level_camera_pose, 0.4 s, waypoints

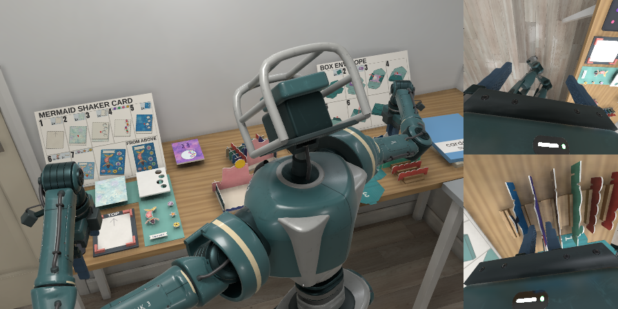R 574 929 1327, 0 100 -1, 27 -1 -96, 20. L -342 705 611, 0 100 0, -9 -1 100, 110. Base. Camera 1005, -2 60 80, 100 4 0
R644732582500600499527499404020 L415676403500600500491499600110 B500500500

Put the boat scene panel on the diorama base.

R644735582500600500529500404020 L415676403499600500491500600110
